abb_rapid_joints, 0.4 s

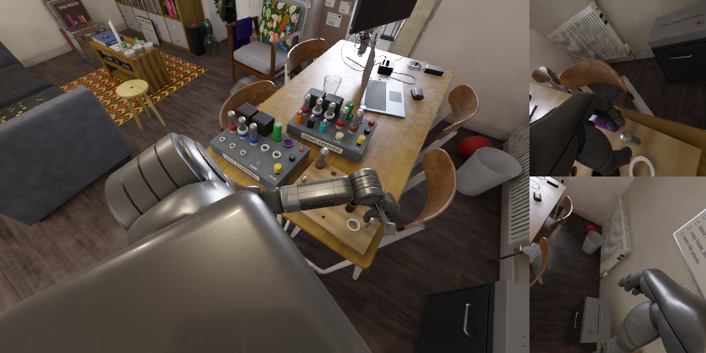R joints 114 38 -75 77 -102 94 -143, 554 -230 1335, 0 0 -100, 100 0 0, 96, tips 15 -12 123, 21 106 124, 4 106 125, -13 107 122, -28 104 102. L joints 18 17 -28 99 17 -70 11, 474 114 827, 0 0 -100, -94 35 0, 31, tips 15 -23 124, 24 -70 125, 6 -70 126, -10 -41 66, -22 -39 60. Torso joints 369. Base. Head 58 54. Camera 32 61 1451, 31 49 -81, 85 -53 0
T_ROB_R: MoveAbsJ [114.0,38.0,-75.0,76.6,-101.8,94.1,-143.1], vmax, fine, tool0;
T_ROB_R: g_MoveTo 96.0;
T_ROB_R: Set_thumb [14.9,-12.0,123.1];
T_ROB_R: Set_index [21.1,105.6,124.2];
T_ROB_R: Set_middle [3.9,106.3,125.3];
T_ROB_R: Set_ring [-12.5,106.7,121.6];
T_ROB_R: Set_little [-28.1,104.4,102.2];
T_ROB_L: MoveAbsJ [17.9,17.1,-28.5,99.4,17.1,-70.1,11.2], vmax, fine, tool0;
T_ROB_L: g_MoveTo 31.5;
T_ROB_L: Set_thumb [15.1,-23.4,124.2];
T_ROB_L: Set_index [23.8,-69.8,125.4];
T_ROB_L: Set_middle [5.8,-69.9,125.5];
T_ROB_L: Set_ring [-9.8,-40.6,66.3];
T_ROB_L: Set_little [-21.5,-38.9,59.7];
Set_torso [369.5];
Set_base [0.0,0.0,0.0];
Set_head [57.8,54.4];

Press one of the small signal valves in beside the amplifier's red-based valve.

T_ROB_L: MoveAbsJ [16.8,16.8,-28.9,96.4,16.4,-66.2,10.6], vmax, fine, tool0;
T_ROB_L: g_MoveTo 9.3;
T_ROB_L: Set_thumb [15.2,-35.4,124.2];
T_ROB_L: Set_index [23.8,-59.9,125.4];
T_ROB_L: Set_middle [6.4,-59.5,125.6];
T_ROB_L: Set_ring [-9.8,-40.7,66.4];
T_ROB_L: Set_little [-21.3,-38.9,59.7];
Set_base [0.1,0.0,0.0];
